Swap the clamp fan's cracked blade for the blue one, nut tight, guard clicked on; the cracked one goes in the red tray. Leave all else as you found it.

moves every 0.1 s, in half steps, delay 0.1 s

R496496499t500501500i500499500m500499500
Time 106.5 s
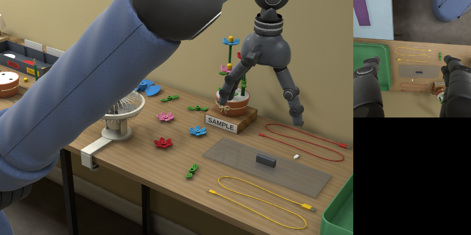C529 R547645521500600500419500558152t500408677i515590678m485590678e496551422

R493504489500508500500t500509500i500491500m500491500e499502491
R490516473500520500500t500512500i500488500m500488500e489500477
R484526461500528500500t500511499i500489499m500489499e492508463
R483528456500532500500t500508499i500490499m500490499e493512458
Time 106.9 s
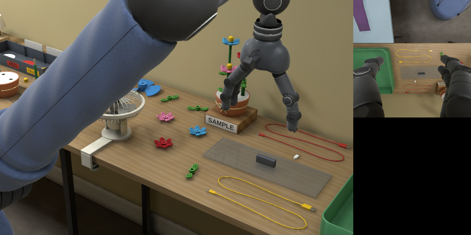C529 R546648518500600500424500566139t500418677i515580679m485580679e495551420

R484530454500534500500t500507500i500489500m500489500e488508460
R483528456500534500500t500506500i500488500m500488500e488510460
R483528456500534500500t500506500i500488500m500488500e499522455
R483530456500534500500t500507500i500488500m500488500
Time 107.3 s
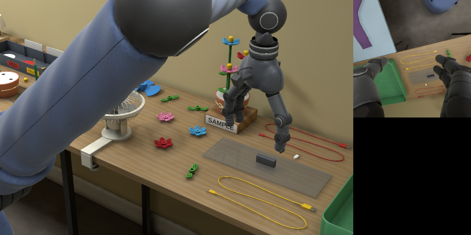C529 R543655509500600500443500582116t500427677i515566678m485566678e492552411

R484530454500534500500t500508500i500488500m500488500e500526456
R484528454498534499500t500508500i500488500m500488500e483508464
R481528456498532499500t500509500i500488500m500488500e482506466
R483528458500532500500t500509500i500488500m500488500e492520461
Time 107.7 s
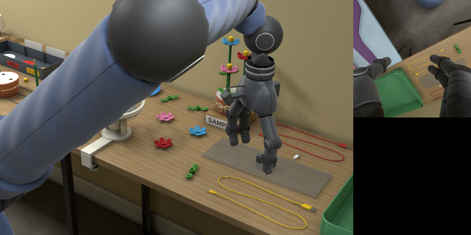C529 R540662499500600500464500593093t500436677i515552678m485552678e491556402

R488520466500524500500t500510500i500488500m500488500e501524466
R493508483500512500500t500510500i500490500m500490500e505514485
Rt500510500i500495500m500495500
Rt500512500i500497500m500497500
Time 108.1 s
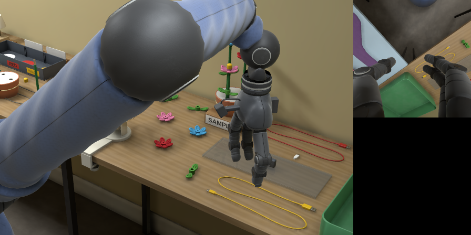C529 R539666494500600500478500598068t500448677i515539678m485539678e489559396

Rt500512500
Rt500504499i500495499m500495499
Rt500515496i500486497m500486497
R496494499t500505499i500497499m500497499
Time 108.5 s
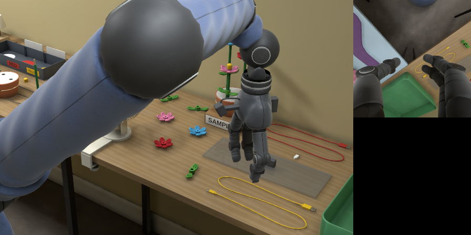C529 R539665494500600500478500598053t500459676i515535678m485535678e489559396

Rt500501501i500504501m500504501
R496494499
hold
hold
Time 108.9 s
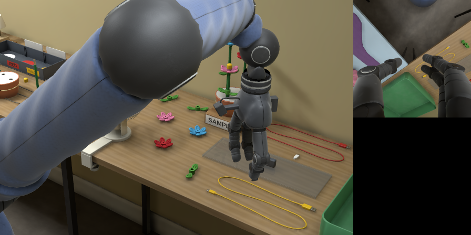C529 R538665494500600500478500598051t500463676i515536678m485536678e489559396

hold
B502505506
B504516517
B507528530
B510540542
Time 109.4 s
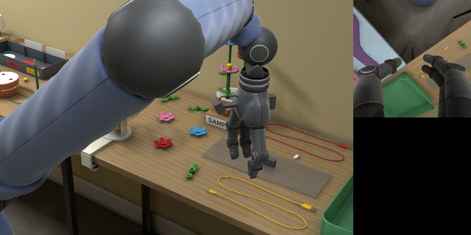C529 R537665499500600501476499597051t500462677i515536678m485536678e489559401

B512549553
B513557562
B514562567
B514566570
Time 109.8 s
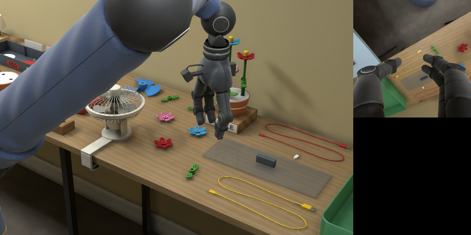C529 R518665542500600500462500592051t500462677i515536678m485536678e485559437

B514566570
B514564569
B513557562
B512550554
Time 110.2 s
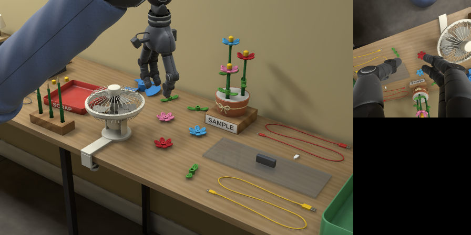C529 R483665593500600500444500583051t500462677i515536678m485536678e472559484

B510541544
B508529532
B505517519
hold
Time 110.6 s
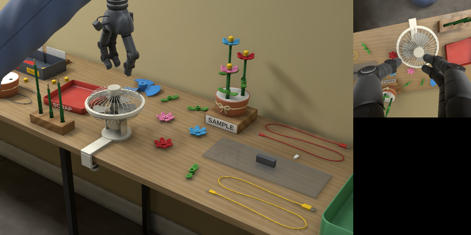C529 R455665623500600500434500575051t500462677i515536678m485536678e459559513

hold
hold
hold
hold
